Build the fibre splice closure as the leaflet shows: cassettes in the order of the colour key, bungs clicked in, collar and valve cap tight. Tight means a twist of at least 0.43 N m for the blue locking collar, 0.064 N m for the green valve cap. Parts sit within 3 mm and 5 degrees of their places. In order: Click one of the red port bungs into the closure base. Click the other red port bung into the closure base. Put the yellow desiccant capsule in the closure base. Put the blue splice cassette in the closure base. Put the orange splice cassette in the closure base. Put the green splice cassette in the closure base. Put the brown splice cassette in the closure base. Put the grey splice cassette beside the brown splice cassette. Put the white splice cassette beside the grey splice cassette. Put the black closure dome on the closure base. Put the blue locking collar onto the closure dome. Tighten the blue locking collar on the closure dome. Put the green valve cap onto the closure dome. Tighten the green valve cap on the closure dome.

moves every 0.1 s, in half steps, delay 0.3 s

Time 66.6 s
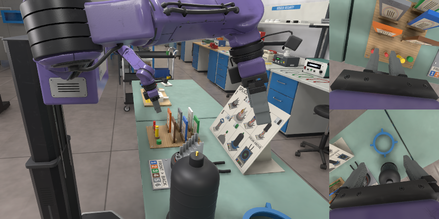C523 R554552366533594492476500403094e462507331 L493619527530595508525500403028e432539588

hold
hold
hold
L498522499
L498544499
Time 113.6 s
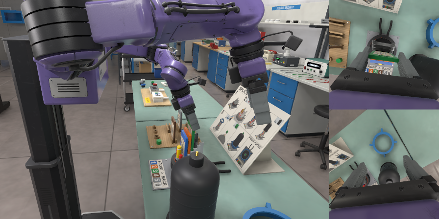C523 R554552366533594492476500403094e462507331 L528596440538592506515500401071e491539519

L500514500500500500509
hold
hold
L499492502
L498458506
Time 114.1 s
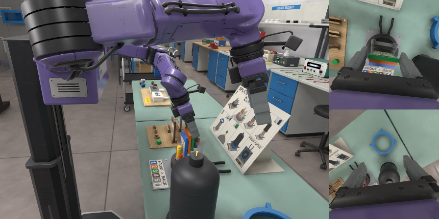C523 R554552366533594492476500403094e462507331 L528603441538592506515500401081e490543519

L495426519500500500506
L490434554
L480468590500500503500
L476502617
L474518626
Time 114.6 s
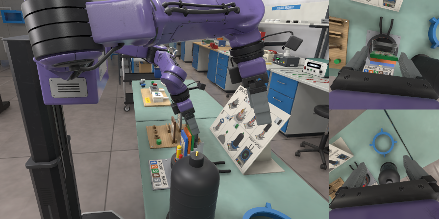C523 R554552366533594492476500403094e462507331 L528597441538592506514500401086e491540521

L474524629500500503500
L474526626e449512619
L472526625501500506500e439514615
L472526625
L474530626
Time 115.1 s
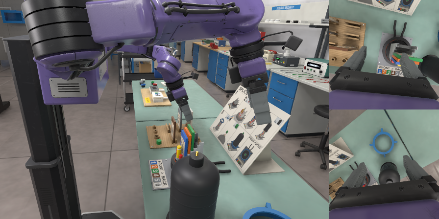C523 R554552366533594492476500403094e462507331 L523596466537593505514500401086e485538548

L474538623500498503500
L476558607500498503500
L479574589
L485562555502500504500
hold
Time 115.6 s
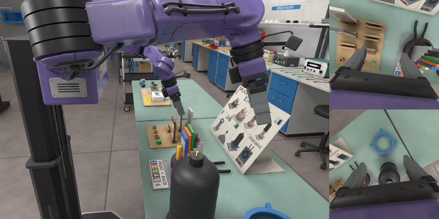C523 R554552366533594492476500403094e462507331 L518602493535594505515499401086e468540570

hold
hold
hold
L502522501
L502544501
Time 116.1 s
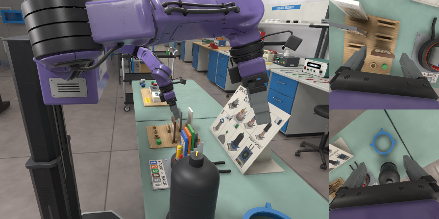C523 R554552366533594492476500403094e462507331 L516611502533594505514500401086e463542574

L502558501
L500552500
L500534500498500499500
hold
hold
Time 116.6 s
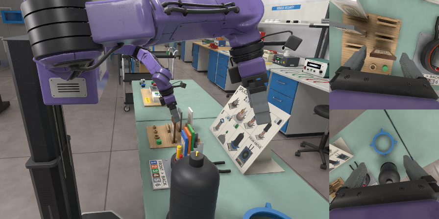C523 R554552366533594492476500403094e462507331 L516617502533594505515501401086e463544573

L499500502500500500460
L500500500500500500460
L500500500500500500460
L500500500500500500490
L500500500500500500490
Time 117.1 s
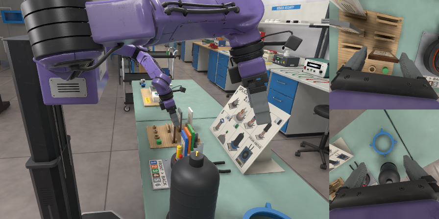C523 R554552366533594492476500403094e462507331 L516621502534594505515500401071e463546573

L500500500500500500490
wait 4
L500472500e496496505
L500444500
L500410500
L500392500
L500380500
L502376494
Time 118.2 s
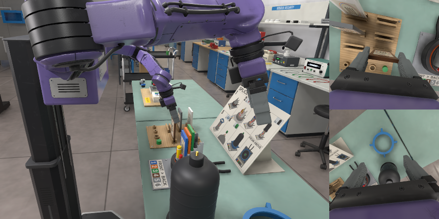C523 R554552366533594492476500403094e462507331 L516616502534594505515500401071e463545573

L510382475
L522396448
L536424418
L546450398e585486412
L550468386
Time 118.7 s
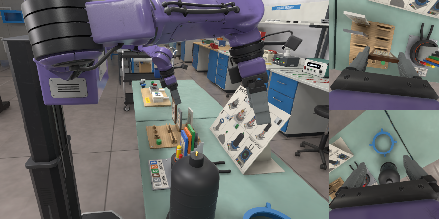C523 R554552366533594492476500403094e462507331 L517591500534594505515500401071e464534575

L551474381
L550478380
L545480379
L536488377
L529496374
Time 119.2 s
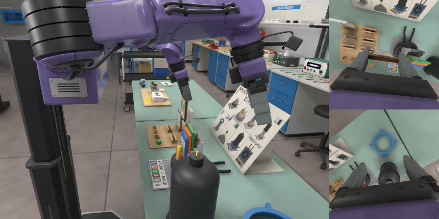C523 R554552366533594492476500403094e462506331 L527580475533594505515501401071e484529552

L519504376
L511512382
L498524408
L488536439
L487542471
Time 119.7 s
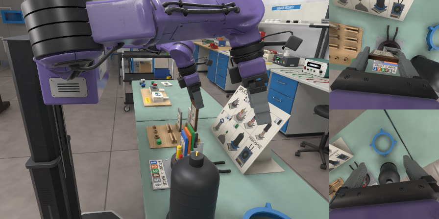C523 R554552366533594492476500403094e462506331 L533580449533594505515501401071e492528527

L491542492
L496530502
hold
L500504500
hold
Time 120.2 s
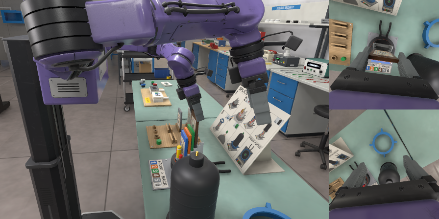C523 R554552366533594492476500403094e462507331 L531588441533594505515500401071e492532519

hold
L499504502
L499508502
L500514500
L500518500
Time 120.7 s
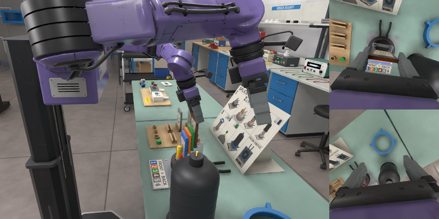C523 R554552366533594492476500403094e462507331 L531588441533594505515500401071e492533519

L500514500
hold
hold
hold
L500514500
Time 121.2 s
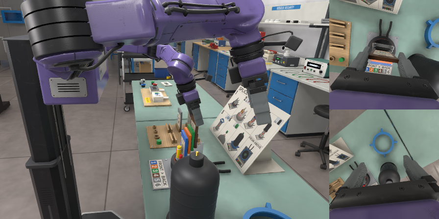C523 R554552366533594492476500403094e462507331 L532591441533594505515500401071e492534519

L500528500
L500540500
L500538500
L500532500
L499526502500500500510
L499514502500500500509
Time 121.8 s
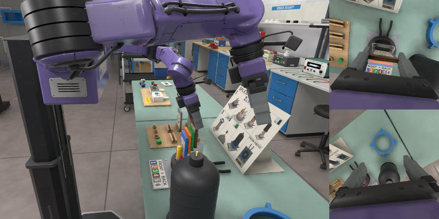C523 R554552366533594492476500403094e462507331 L532595441533594505515500401071e491537519

L499500502
L500458510
L498424524500500500506
L498430563e499466567
L494466601
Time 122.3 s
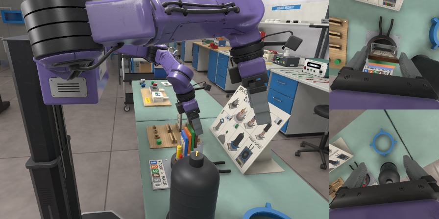C523 R554552366533594492476500403094e462507331 L531600441533594505515500401080e491539519

L491502630500500500500
L491516640
L491522643
L491522640
L489522639
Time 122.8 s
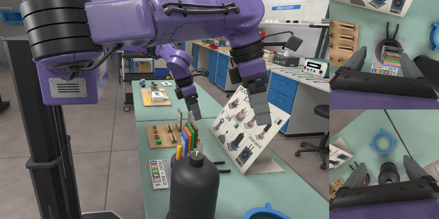C523 R554552366533594492476500403094e462507331 L531590455534594505514500401086e490534534

L489520639503498500500
L491520640
L491520640501500498500e412508594
L492522639
L490522637
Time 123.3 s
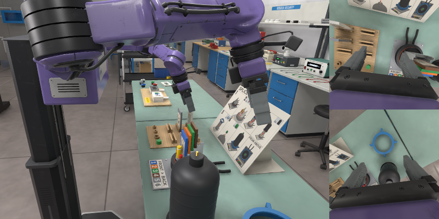C523 R554552366533594492476500403094e462507331 L529595488534594505515500401086e475535564

L492524636
L491534633
L493560616
L495580594
L496568559
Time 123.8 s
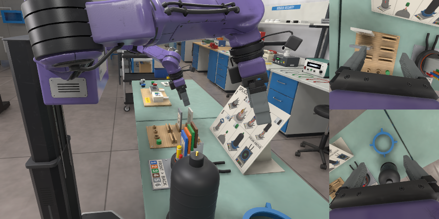C523 R554552366533594492476500403094e462507331 L527600518535594505514500401086e454535581

hold
hold
hold
hold
hold
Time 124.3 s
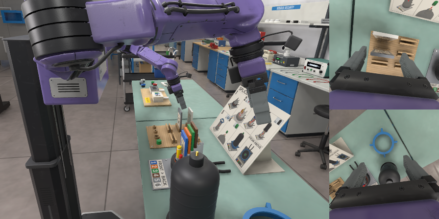C523 R554552366533594492476500403094e462507331 L526612533535594505514500401086e447537584

hold
L500522500
L500544500501498498500
L498558499
L500552500
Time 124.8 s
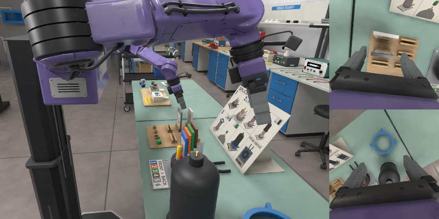C523 R554552366533594492476500403094e462507331 L526611533535594505514500401086e447537584

L500534500
hold
hold
L498500499500500500460
L498500499500500500460
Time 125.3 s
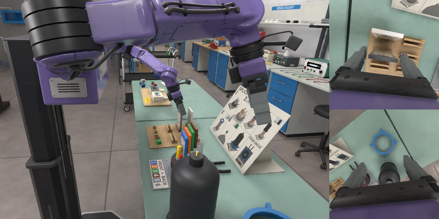C523 R554552366533594492476500403094e462507331 L526621533535593506515500401086e449541583

L500500500500500500460
L500500500500500500490
L499500502500500500490
L499500502500500500490
hold
L500500500
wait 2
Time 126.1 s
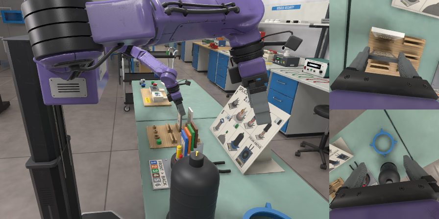C523 R554552366533594492476500403094e462507331 L526621533535593506515500401071e449540583

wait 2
L500472500
L500442500e487484510
L500406500e481474513
L500388500
L500374497
L502372491
L505382465
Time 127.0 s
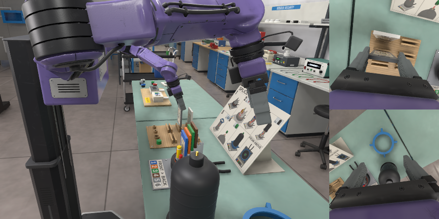C523 R554552366533594492476500403094e462507331 L526608533536593506515500401071e446537585

L511400434
L515430401
L517456379
L519472370e599496439
L519478368e599502426
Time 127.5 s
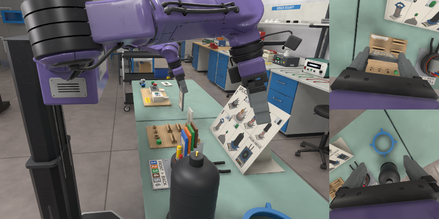C523 R554552366533594492476500403094e462507331 L527585524535593506515500401071e452530583

Re498502499 L517480366e595498420
L517480366e590494413
L517480369498502499500
L519476368
L517478366
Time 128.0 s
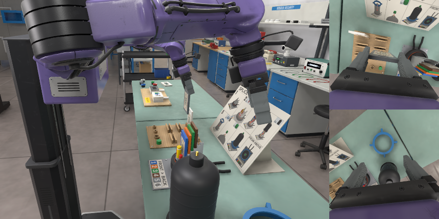C523 R554552366533594492476500403094e462506331 L531580498535594506516501401071e469529571

L517482366
L514490367
L513496368
L510504368
L507510376
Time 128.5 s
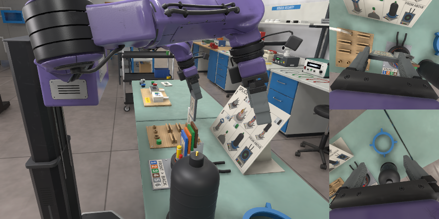C523 R554552366533594492476500403094e462508332 L535576470535594506515500401071e486526548

L498524402
L489534434
L487542469
L490542490
L497530500
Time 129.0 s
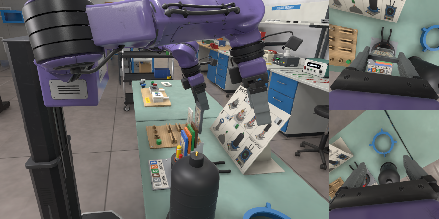C523 R554552366533594492476500403094e462508332 L536579443535593506515501401071e492527520

L499516502
hold
hold
hold
L499504502
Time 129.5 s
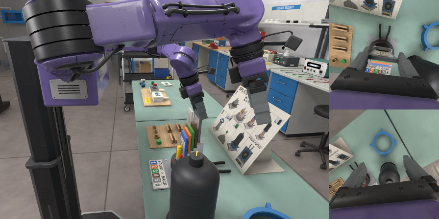C523 R554552366533594492476500403094e462508332 L534585441535593505515500401071e492530519

L500508503
L500516503
L502518501
L500514500
hold
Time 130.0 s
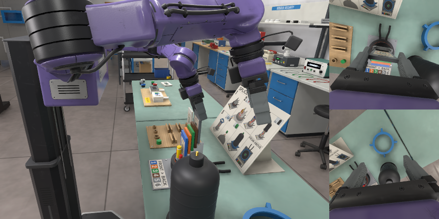C523 R554552366533594492476500403094e462508331 L534586441535593505515500401071e492530519

hold
hold
L500514500
L500528500
L500540500
L500540500
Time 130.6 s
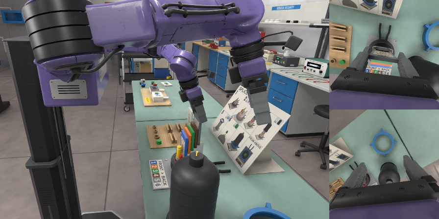C523 R554552366533594492476500403094e462508331 L535588441535593505515500401071e492532519

L499534502
L499526502500500500510
L500514500500500500509
hold
hold
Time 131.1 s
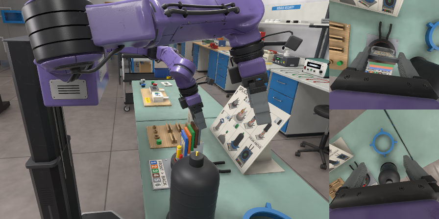C523 R554552366533594492476500403094e462508331 L535595441535593505515500401071e492536519

L499492502
L499458507
L502424520500500500506
L505432553
L506466590
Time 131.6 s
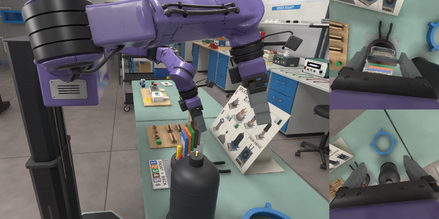C523 R554552366533594492476500403094e462508331 L535597441535593505515500401080e492537519

L507500617
L508514629
L508520631501498498500
L508520629
L507520627501500498500
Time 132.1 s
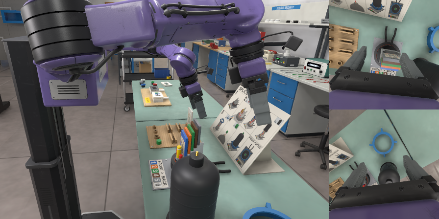C523 R554552366533594492476500403094e462508331 L535587454535593505515500401086e491531531

L507520627e447514596
L508522629
L510520630
L508522629
L507520627
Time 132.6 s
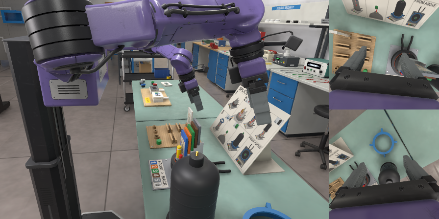C523 R554552366533594492476500403094e462508331 L537591482536593505515500401086e482532555

L508520626501498498500
L509520627
L509530624
L509542619
L507568599
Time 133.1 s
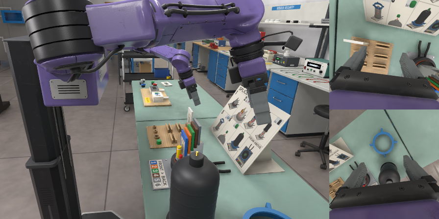C523 R554552366533594492476500403094e462508331 L539596509537593505515500401086e468534572

L504584576501500498500e466532516
L502568545
L499536520
L501508506
hold
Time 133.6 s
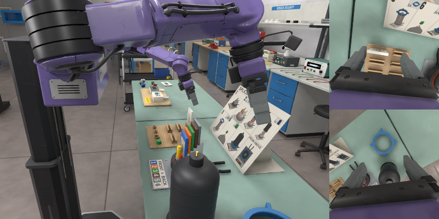C523 R554552366533594492476500403094e462508331 L541609534537593506515500401086e456538580

hold
L500522500
L498544499
L498558499
L500552500498500499500
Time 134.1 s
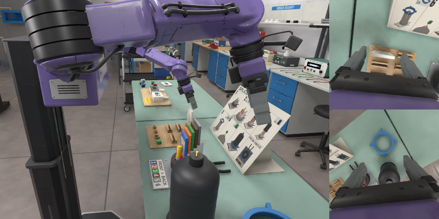C523 R554552366533594492476500403094e462508331 L541611535538592506515500401086e455539580

L500534500
hold
hold
L500500500500500500460
L500500500500500500460
